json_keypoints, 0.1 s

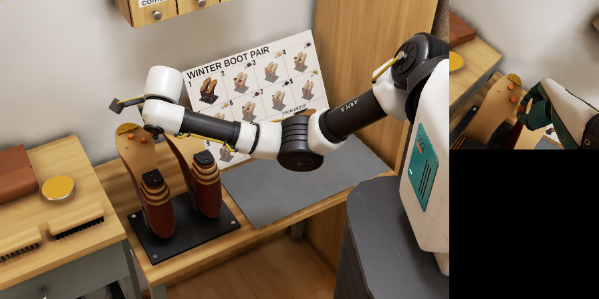R 523 -468 1015, -1 1 -100, 39 -92 -1, 4, tips 15 33 123, 16 60 125, 7 44 67, -10 41 59, -22 41 54. Base. Camera 368 581 1912, -1 -73 -68, -100 6 -4
{"arm": {"points": [524.2, -469.1, 1135.2, 517.8, -456.9, 1015.4, 527.3, -479.3, 1015.1], "thumb": [15.2, 32.6, 123.4], "index": [16.2, 60.3, 124.8], "middle": [6.7, 43.7, 67.0], "ring": [-10.3, 41.3, 59.4], "little": [-21.7, 40.7, 54.0]}, "base": [0.0, 0.0, 0.000]}

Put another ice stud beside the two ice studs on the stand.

{"arm": {"points": [575.8, -464.4, 1133.0, 570.8, -456.0, 1012.9, 581.3, -473.1, 1013.0], "thumb": [15.3, 35.6, 122.6], "index": [16.6, 56.8, 123.8], "middle": [6.6, 43.8, 67.0], "ring": [-10.5, 41.6, 59.2], "little": [-21.3, 40.7, 54.0]}}
